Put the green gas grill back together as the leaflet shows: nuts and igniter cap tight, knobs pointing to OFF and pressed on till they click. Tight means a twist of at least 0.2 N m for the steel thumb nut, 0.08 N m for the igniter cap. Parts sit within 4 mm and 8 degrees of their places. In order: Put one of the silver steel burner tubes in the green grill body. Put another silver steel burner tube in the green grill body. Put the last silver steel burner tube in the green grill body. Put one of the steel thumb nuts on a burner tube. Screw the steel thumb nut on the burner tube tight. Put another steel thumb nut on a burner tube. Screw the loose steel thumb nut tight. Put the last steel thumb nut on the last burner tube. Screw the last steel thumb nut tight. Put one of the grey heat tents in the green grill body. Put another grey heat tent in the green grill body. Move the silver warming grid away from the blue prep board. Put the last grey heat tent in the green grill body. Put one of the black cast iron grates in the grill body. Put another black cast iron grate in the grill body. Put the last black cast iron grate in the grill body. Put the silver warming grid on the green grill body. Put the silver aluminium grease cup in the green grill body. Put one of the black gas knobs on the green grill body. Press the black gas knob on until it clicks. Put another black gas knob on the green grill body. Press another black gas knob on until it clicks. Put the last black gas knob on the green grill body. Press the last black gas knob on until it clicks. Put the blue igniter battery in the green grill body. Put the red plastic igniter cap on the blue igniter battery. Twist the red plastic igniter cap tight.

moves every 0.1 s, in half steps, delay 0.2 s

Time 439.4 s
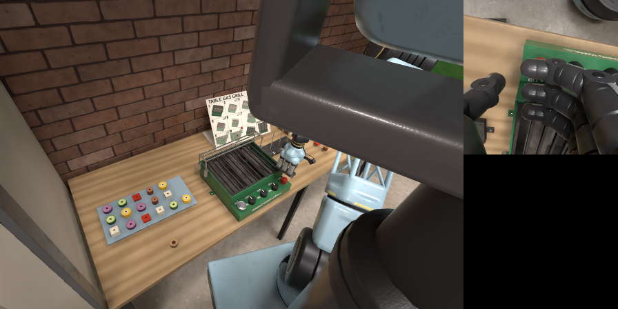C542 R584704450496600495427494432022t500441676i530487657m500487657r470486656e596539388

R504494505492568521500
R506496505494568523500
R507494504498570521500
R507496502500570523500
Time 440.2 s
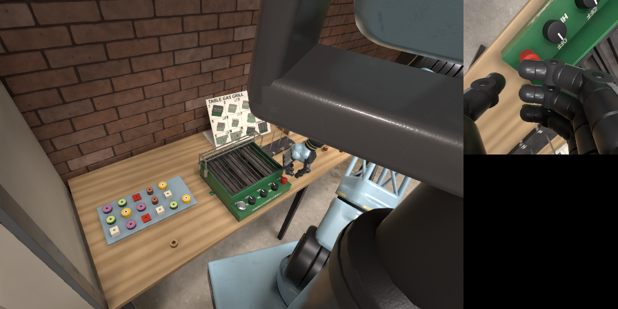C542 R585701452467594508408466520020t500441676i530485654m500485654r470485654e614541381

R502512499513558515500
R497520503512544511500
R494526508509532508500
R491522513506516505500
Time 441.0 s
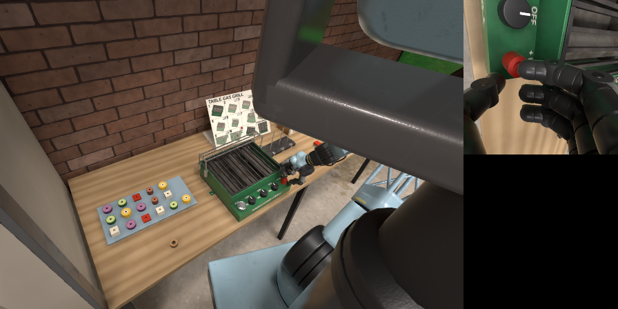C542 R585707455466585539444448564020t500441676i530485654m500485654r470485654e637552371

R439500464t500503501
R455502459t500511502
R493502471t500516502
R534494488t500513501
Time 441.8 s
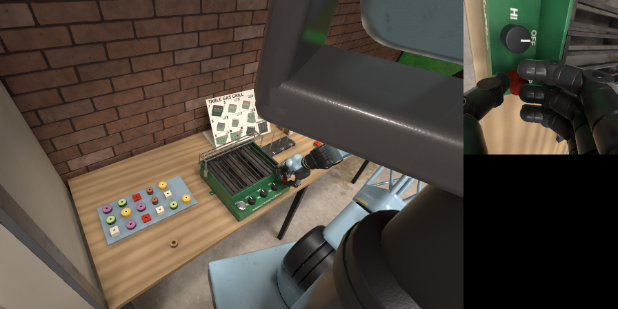C542 R580706450466585540444448564014t500448677i530485654m500485654r470485654e638551369

R474504518t500495499
R451500489t500502500
R444500464t500509501
R461500459t500516502
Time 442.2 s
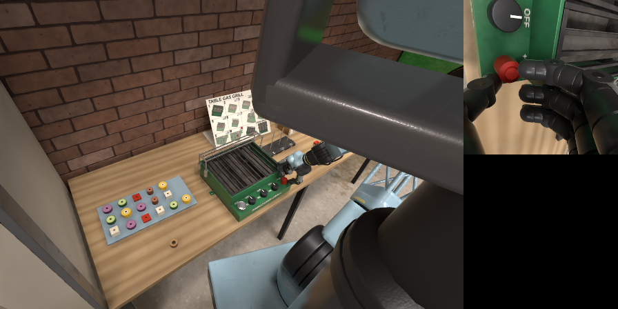C542 R581708457466585540444448564027t500435675i530485654m500485654r470485654e636552373

R498500471t500518502
R534494488t500514501
R544490502t500501500
R529492508t500494500
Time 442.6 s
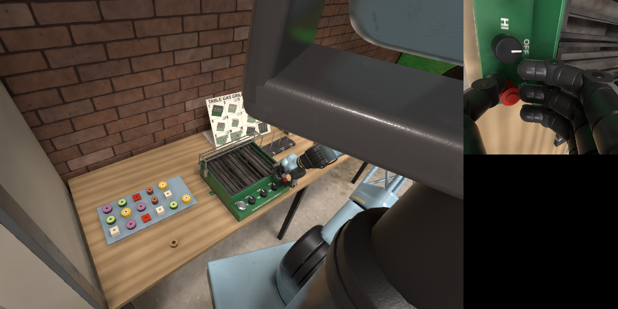C542 R575708450467586540443448564017t500445676i530485654m500485654r470485654e637552372

R510498505t500487499
Rt500493499
Rt500497500
R501500502t500501500
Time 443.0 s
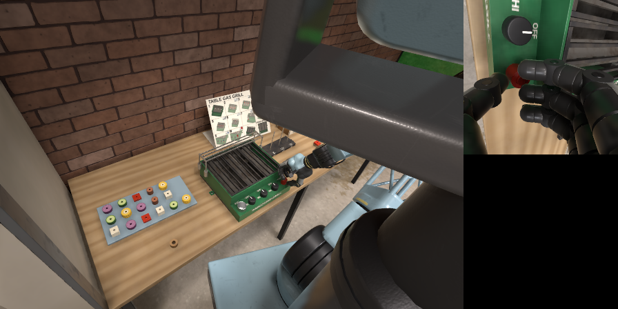C542 R582706451466585540444448564018t500443676i530485654m500485654r470485654e639551368

R510504520
R516508535
R499508534
R474504518
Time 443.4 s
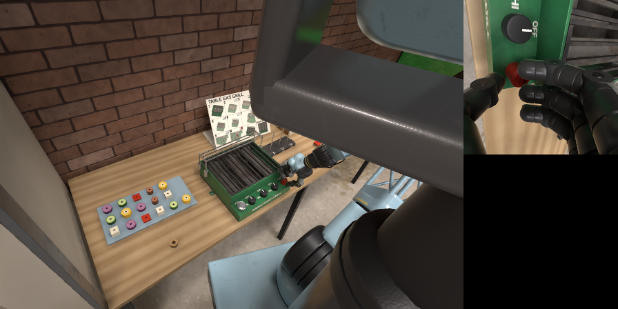C542 R583707452466585540444448564021t500440676i530485654m500485654r470485654e638551369

R451500489500500500500
R439500464t500504501
R457500460t500513501
R496500472t500519501
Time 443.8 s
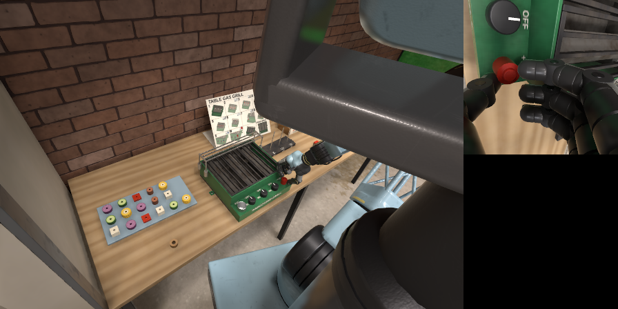C542 R580707456467586539443449564028t500434675i530485654m500485654r470485654e635551373

R536494487t500514500
R545492505t500501500
R539498528t500492500
R527506542t500484499
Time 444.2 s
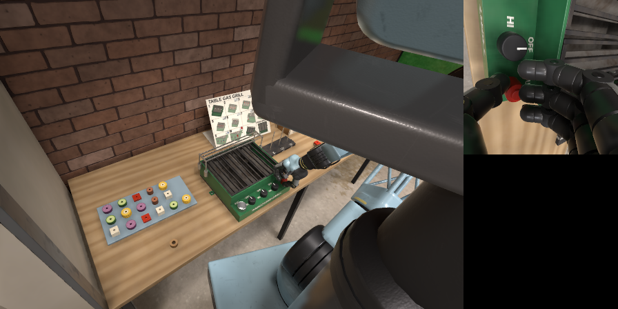C542 R578707450466585540444448564013t500449676i530485654m500485654r470485654e638551370

R500508535t500483499
R473504516t500495500
R450500487t500503500
R444500464t500510500
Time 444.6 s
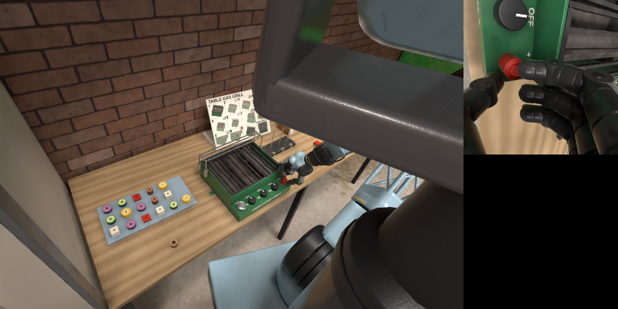C542 R583708456466585539444448564025t500437676i530485654m500485654r470485654e637553372

R463498461t500521501
R502498470t500522500
R536494487t500518500
R544492508t500500501
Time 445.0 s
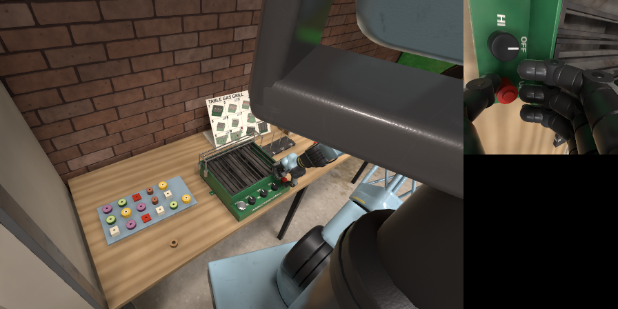C542 R574708451466586539443448564022t500439676i530485654m500485654r470485654e636551373

R538498529t500489501
R527504542t500480499
R500508535t500479498
R474506518t500493499
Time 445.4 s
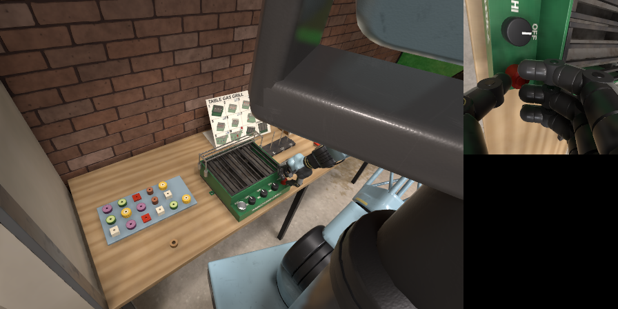C542 R582706452466585540444448564015t500447676i530485654m500485654r470485654e638551369

R451502489t500504500
R444500464t500512501
R463498461t500521501e518506484
R502498470t500522501e531508472
